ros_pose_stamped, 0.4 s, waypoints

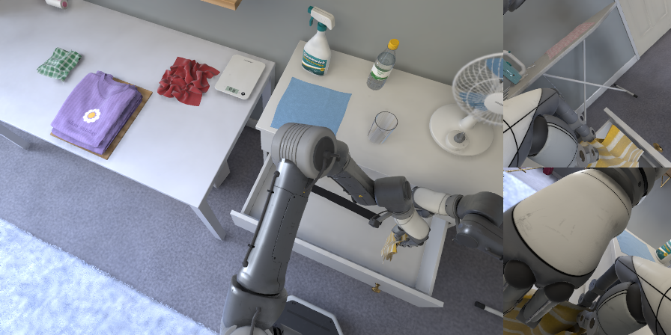R 612 -103 402, 1 2 -100, 22 98 2, 0, tips 19 49 132, 27 60 137, 5 54 135, -12 51 131. L 516 -101 401, -3 -2 -100, 22 98 -2, 0, tips 18 -46 133, 25 -58 137, 9 -56 136, -11 -52 131. Base. Camera 183 189 1413, 34 20 -92, 41 -91 -5
right_pose: {position: {x: 0.6122, y: -0.1030, z: 0.4017}, orientation: {x: 0.111, y: 0.994, z: 0.008, w: 0.003}}
right_gripper: {position: 0.0000}
right_thumb: {thumb_x: 0.0186, thumb_y: 0.0494, thumb_z: 0.1316}
right_index: {index_x: 0.0265, index_y: 0.0605, index_z: 0.1369}
right_middle: {middle_x: 0.0050, middle_y: 0.0539, middle_z: 0.1347}
right_ring: {ring_x: -0.0118, ring_y: 0.0512, ring_z: 0.1312}
left_pose: {position: {x: 0.5163, y: -0.1011, z: 0.4015}, orientation: {x: -0.109, y: -0.994, z: 0.010, w: 0.014}}
left_gripper: {position: 0.0000}
left_thumb: {thumb_x: 0.0179, thumb_y: -0.0461, thumb_z: 0.1331}
left_index: {index_x: 0.0255, index_y: -0.0583, index_z: 0.1366}
left_middle: {middle_x: 0.0086, middle_y: -0.0561, middle_z: 0.1361}
left_ring: {ring_x: -0.0112, ring_y: -0.0517, ring_z: 0.1314}
base: {forward: 0.0000, left: 0.0000, turn_left: 0.000}

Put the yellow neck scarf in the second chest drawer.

right_pose: {position: {x: 0.6138, y: -0.1027, z: 0.4014}, orientation: {x: 0.109, y: 0.994, z: 0.009, w: 0.000}}
right_thumb: {thumb_x: 0.0225, thumb_y: 0.0812, thumb_z: 0.1127}
right_index: {index_x: 0.0194, index_y: 0.0326, index_z: 0.1236}
right_middle: {middle_x: 0.0054, middle_y: 0.0430, middle_z: 0.1282}
right_ring: {ring_x: -0.0118, ring_y: 0.0523, ring_z: 0.1313}
left_pose: {position: {x: 0.5177, y: -0.0999, z: 0.4017}, orientation: {x: -0.108, y: -0.994, z: 0.010, w: 0.016}}
left_thumb: {thumb_x: 0.0229, thumb_y: -0.0821, thumb_z: 0.1128}
left_index: {index_x: 0.0195, index_y: -0.0329, index_z: 0.1240}
left_middle: {middle_x: 0.0054, middle_y: -0.0421, middle_z: 0.1282}
left_ring: {ring_x: -0.0109, ring_y: -0.0513, ring_z: 0.1310}
base: {forward: -0.0028, left: -0.0575, turn_left: 0.003}
